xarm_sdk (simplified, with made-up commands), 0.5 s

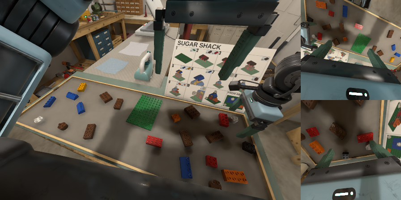R 431 -276 106, -1 2 -100, 99 -13 -1, 110. L 364 -33 338, 0 0 -100, 0 100 0, 110. Base. Head 10 49. Camera 185 13 442, 65 11 -75, 17 -99 0
right.set_servo_cartesian([430.9, -275.6, 105.6, -179.5, -1.1, 82.5])
right.set_gripper_position(850)
left.set_servo_cartesian([364.1, -33.0, 338.1, -179.9, 0.1, -180.0])
left.set_gripper_position(850)
base.move(0.0, 0.0, 0.0)
head.move(9.8, 48.8)

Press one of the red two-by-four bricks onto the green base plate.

right.set_servo_cartesian([431.7, -272.6, 105.1, -180.2, -0.1, 81.7])
left.set_servo_cartesian([363.9, -33.2, 338.6, -179.9, 0.1, -180.0])
base.move(-0.1, 0.1, 0.0)
